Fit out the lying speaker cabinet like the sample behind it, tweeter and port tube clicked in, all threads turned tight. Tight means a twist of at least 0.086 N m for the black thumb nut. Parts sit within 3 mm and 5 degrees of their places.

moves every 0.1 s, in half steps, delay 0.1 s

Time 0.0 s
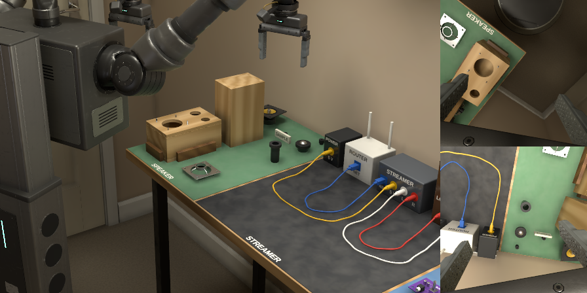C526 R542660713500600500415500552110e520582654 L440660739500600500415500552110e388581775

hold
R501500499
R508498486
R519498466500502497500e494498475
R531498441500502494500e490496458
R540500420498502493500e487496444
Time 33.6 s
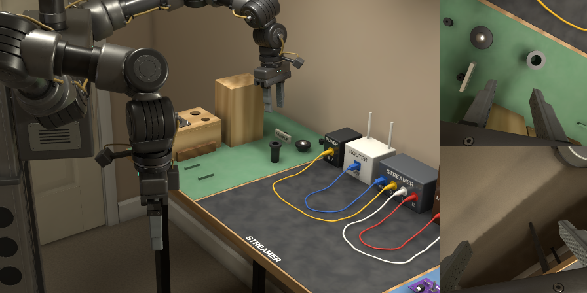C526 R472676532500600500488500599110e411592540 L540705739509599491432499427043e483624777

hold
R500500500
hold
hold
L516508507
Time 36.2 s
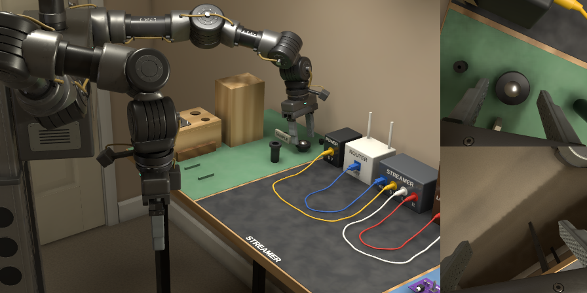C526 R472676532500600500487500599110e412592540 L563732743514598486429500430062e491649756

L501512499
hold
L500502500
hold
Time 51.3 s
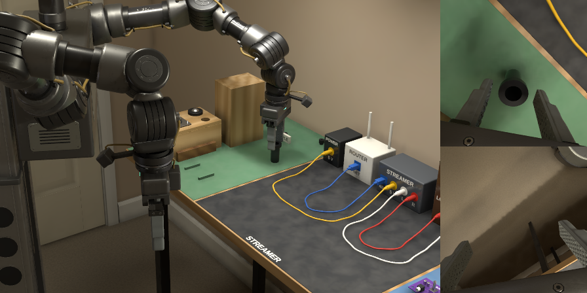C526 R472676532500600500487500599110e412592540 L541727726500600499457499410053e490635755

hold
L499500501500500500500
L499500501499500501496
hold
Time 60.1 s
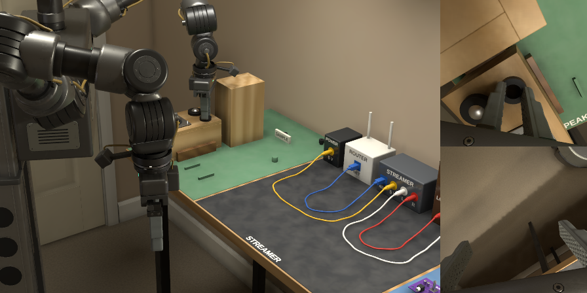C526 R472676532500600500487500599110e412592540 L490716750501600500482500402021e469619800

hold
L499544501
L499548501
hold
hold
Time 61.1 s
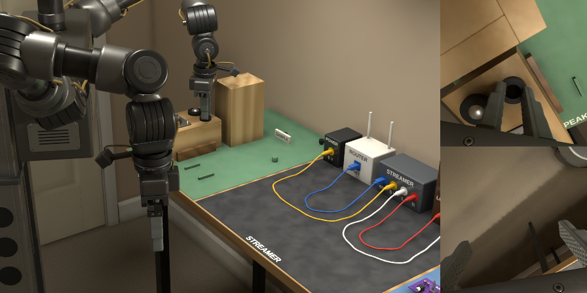C526 R472676532500600500487500599110e412592540 L490716750500600500482500402021e469619800

L508424491500488500500
L522416480500472503500e491446478
L549432461499446507500e513456452
L571458440497422511500
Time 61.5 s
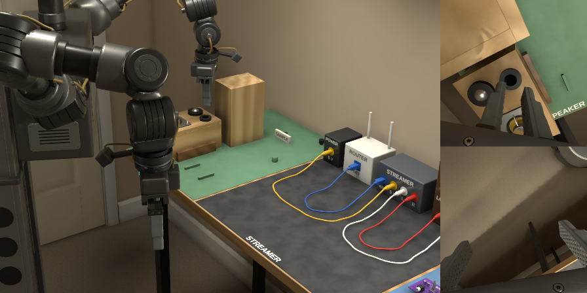C526 R472676532500600500487500599110e412592540 L492702748499600500491500400021e466611798

L582480434498410514500
L586490438496406513500
L588498451493406510500
L588504465492404509500e531524455
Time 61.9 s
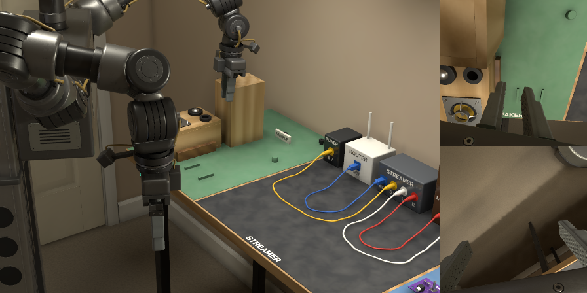C526 R473676532500600500487500599110e412592540 L508696735492600495548500412021e474610784

L594510479490402507500e525522463
L597512493490404504500
L602516506490404502500
L605518517489402500500
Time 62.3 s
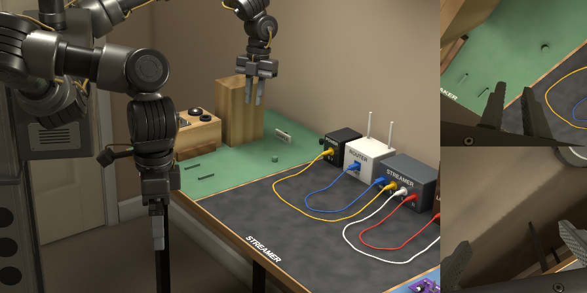C526 R472676532500600500487500599110e412592540 L527697730493598483593500463021e480616776

L605522526489402497500
L604526533490404496500
L603530537491404495500
L599534541490402493500
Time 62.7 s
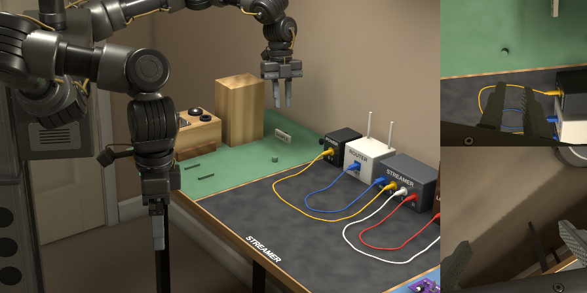C526 R472676532500600500487500599110e412592540 L548701734507597476595500530021e485626773

L593542550491402492500
L585550556494404489500
L571560562495410487500
L557566562497420489500
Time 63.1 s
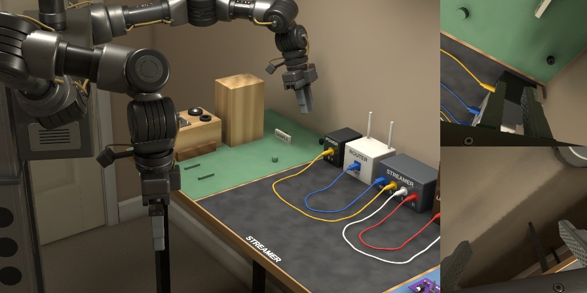C526 R472676532500600500487500599110e412592540 L567710743527595482554501584021e488638769

L538570553498440490500
L525570535501460493500
L515560519501478496500
L506546508
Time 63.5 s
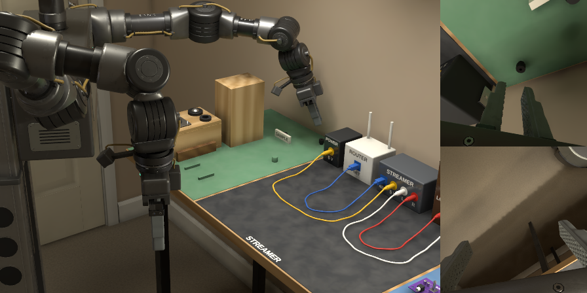C526 R472676532500600500487500599110e412592540 L575723753538592494513501599021e489650767

L501524501
hold
hold
hold
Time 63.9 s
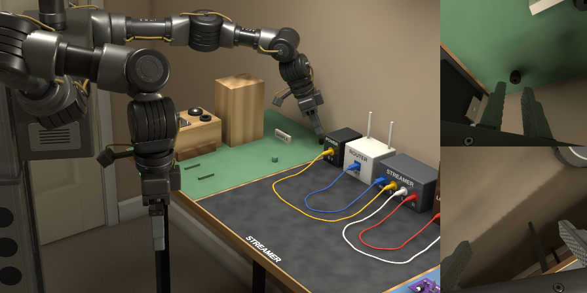C526 R472676532500600500487500599110e412592540 L576730754539592496509500600021e489654764

L504508501500502500509
L507518501
L510526501
L510530501e502518463
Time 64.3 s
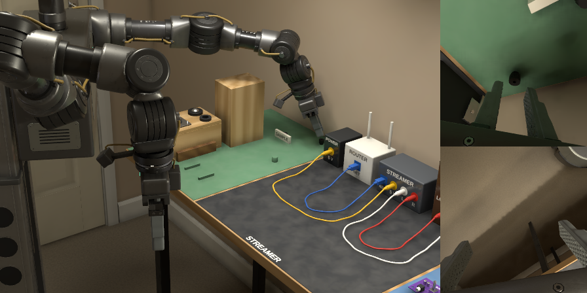C526 R472676532500600500487500599110e412592540 L577732754539592496510500600030e490655762

L510528501e502520463
L507520501e500522462
L507514498e498522465
L506510500e499516477
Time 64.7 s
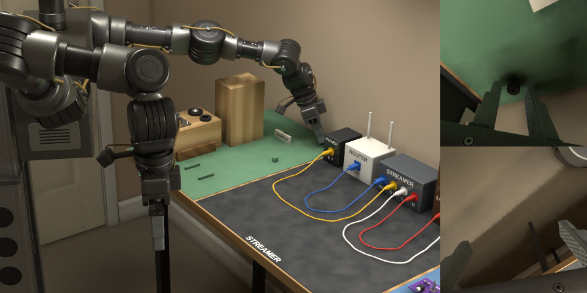C526 R472676532500600500487500599110e412592540 L579737754539592496510500600030e490659754

Le500508492
hold
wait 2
L500500500
L500500500500500500495
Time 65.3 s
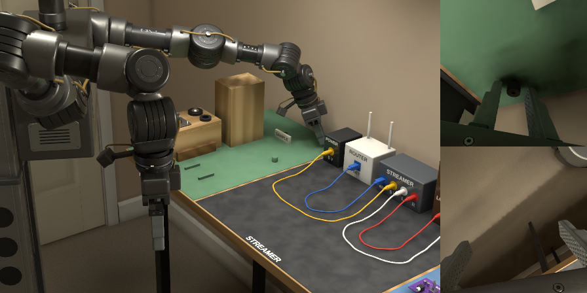C526 R472676532500600500487500599110e412592540 L579738754539592496510500600030e490661751

hold
hold
hold
L500500500500500500495
hold
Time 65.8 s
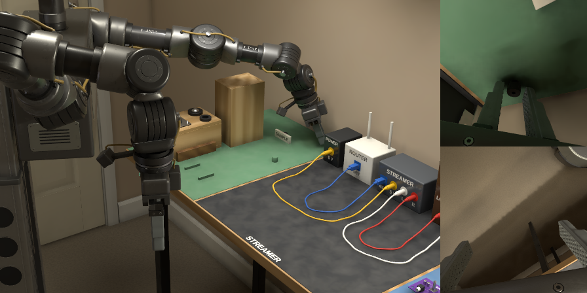C526 R472676532500600500487500599110e412592540 L579738754539592496510500600025e490661751

L500500500500500500495
hold
L500500500500500500495
hold
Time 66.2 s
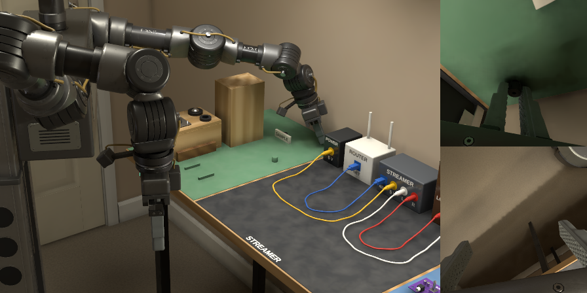C526 R472676532500600500487500599110e412592540 L579738754539592496510500600015e490662751

hold
hold
L499488501
L500464500e501460534
L491440497e497432569
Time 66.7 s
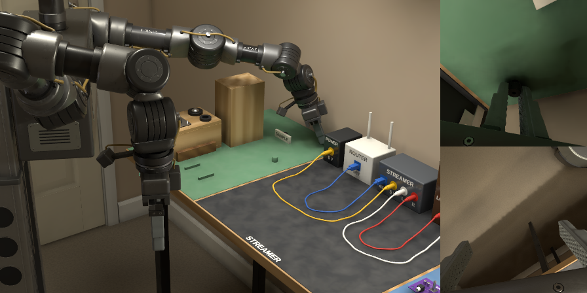C526 R472676532500600500487500599110e412592540 L579737754539592496510500600015e490661751

L474424489500498500500e490424592
Re503500500 L454420481499496499500
L433426469499496499500
L418434461499496499500
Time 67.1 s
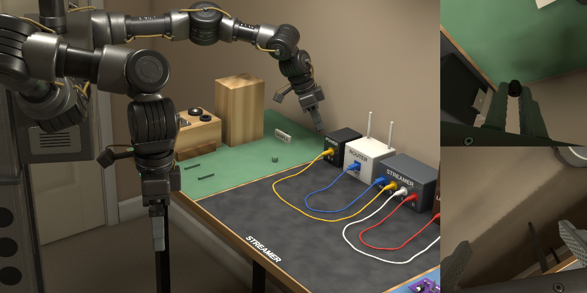C526 R472676532500600500487500599110e412593541 L575724752539592497508500600015e489647768

L408450460
L407452461500502500500
L403454466500508500500
L402456470499516501500
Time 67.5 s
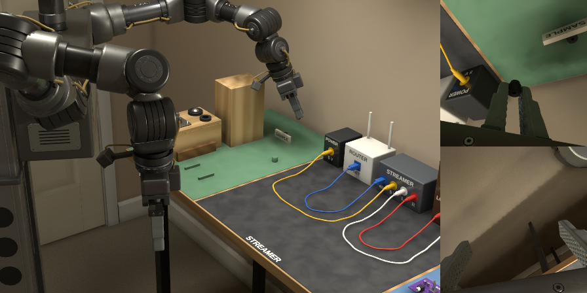C526 R472676532500600500487500599110e412592540 L557711744541591497507500600015e483637784

L399456473500522503500
L398458474500530503500
L395458477500536503500
L393462481499542504500
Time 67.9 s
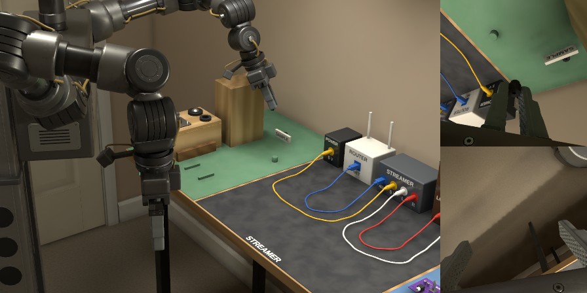C526 R472676532500600500487500599110e412592540 L537702739541591491522499598015e476631795

L391468484500548506500e459476549
L388476490502556504500e455482551
L385484493500564503500e449494556
L383496499500572503500e445508561
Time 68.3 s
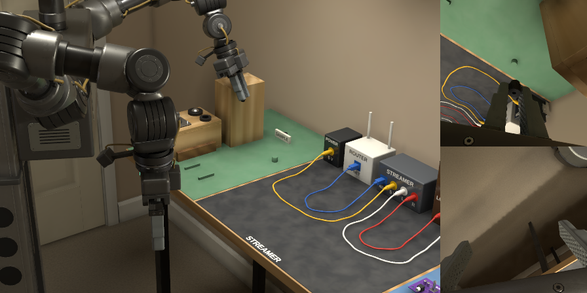C526 R472676532500600500487500599110e412592540 L515695736535591480552499585015e467627805

L383508507502580504500e445518561
L384522514502584504500e446526557
L387536517500586503500e449530548
L404548514500576503500e464538538
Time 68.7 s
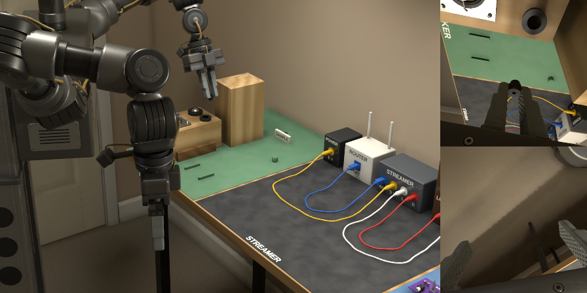C526 R472676532500600500487500599110e412592540 L492695737519592466589499546015e456630817

L432562510500552503500e482544522
L465564505500528503500
L487556502
L497538500
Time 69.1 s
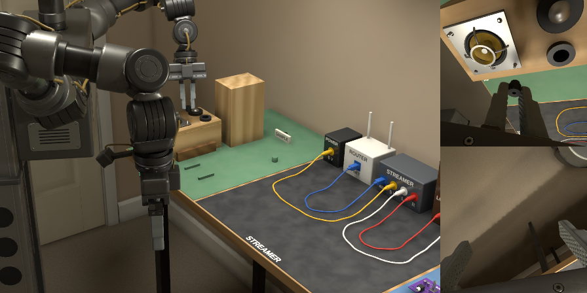C526 R472676532500600500487500599110e412592540 L477706739504592461600499509015e451638822

L500518500500500500500
hold
hold
hold
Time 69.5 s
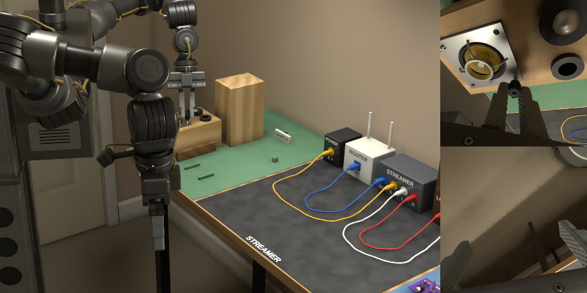C526 R472676532500600500487500599110e412592540 L477711739503592461600500508015e452641822

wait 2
L500500500
L500502500
L500504500
L500506500
L500506500
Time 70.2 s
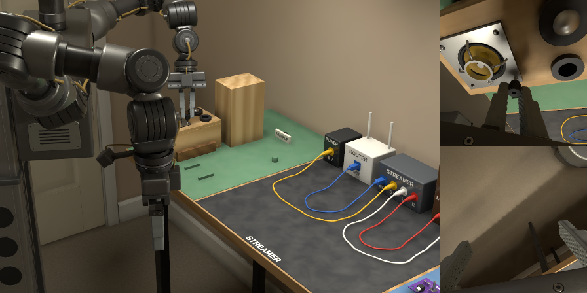C526 R472676532500600500487500599110e412592540 L477712739503592461600500508015e452641822

L500506500
L500508500
L500510500
L500512500
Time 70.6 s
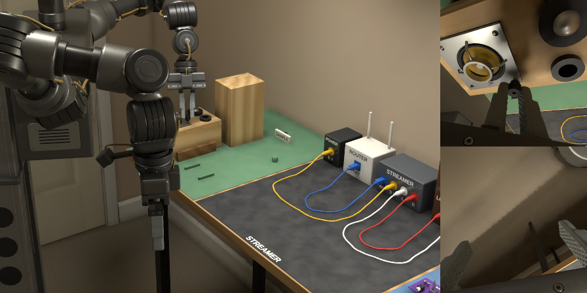C526 R472676532500600500487500599110e412592540 L477712739504592461600499508015e452642823

hold
hold
L500500500500500500505
hold
hold
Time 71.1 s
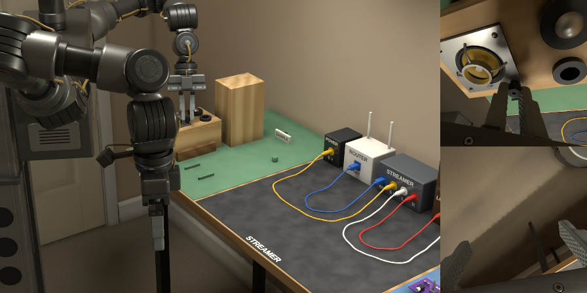C526 R472676532500600500487500599110e412592540 L477714739503592461600500508014e452643822

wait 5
L500500500500500500510
L500500500500500500509
hold
hold
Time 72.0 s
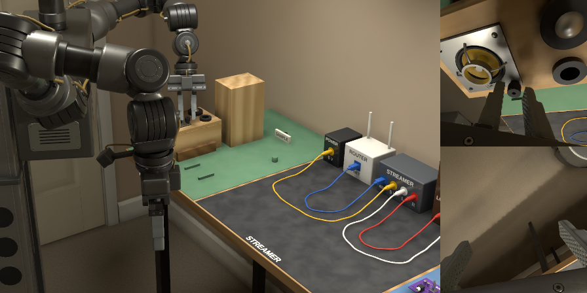C526 R472676532500600500487500599110e412592540 L477714739503592461600500508023e452643822

L500500500503490500500
L501502501507472501500
L503502500513448504500
L501502501519430507500
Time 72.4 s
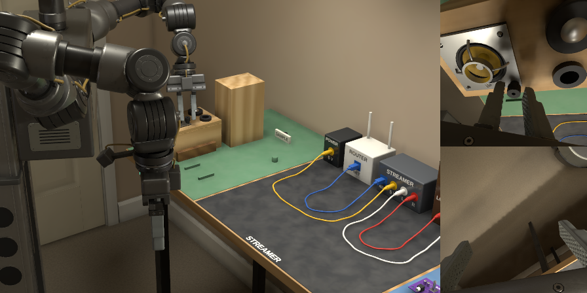C526 R472676532500600500487500599110e412592540 L477714739508593465598500521023e453642822

L501502501521418509500e563438436
L501502501520412514500e566414419
L502500504517410517500e556414415
L499502504515408519500e546432422
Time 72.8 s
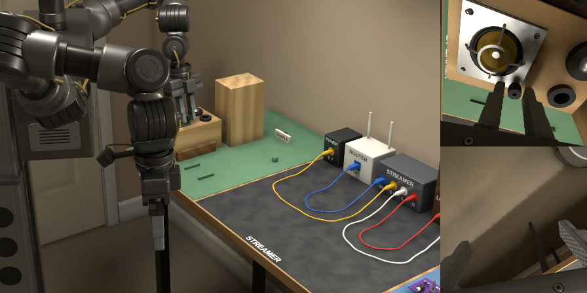C526 R472676532500600500487500599110e412592540 L478714739515598485570500571023e464631810

L499502504510424518500e530450440
L499502504506452511500
L496502496502478507500e506458467
L491506489500488508500e498402432
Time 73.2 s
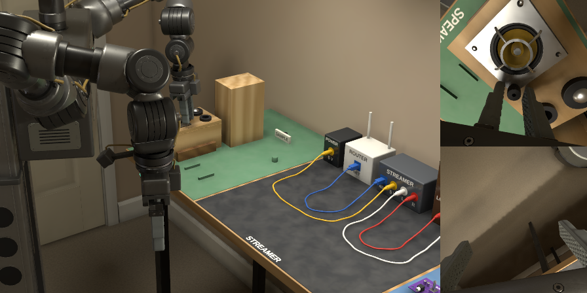C526 R472676532500600500487500599110e412592540 L477715740509600497532500595023e471620797

L499500499500486506500e483354399
L502494507501488501500e476372400
L502492507500490500500e480414420
L499498504e490458452
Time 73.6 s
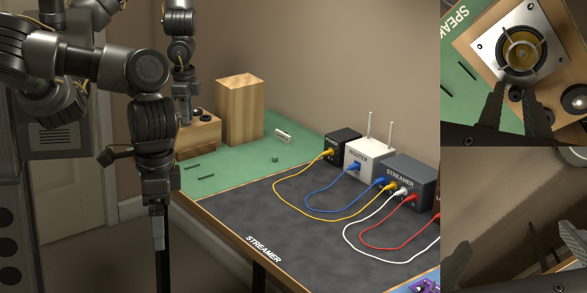C526 R472676532500600500487500599110e412592540 L477715740506600499524500597023e469598781

Le495482479
hold
hold
hold
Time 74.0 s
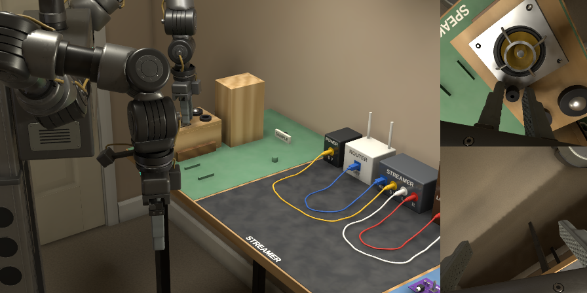C526 R472676532500600500487500599110e412592540 L477715741506600498523501597023e468592774

L500500500
hold
L500500503501504501500e502506504
L500500500503510506500e506514511
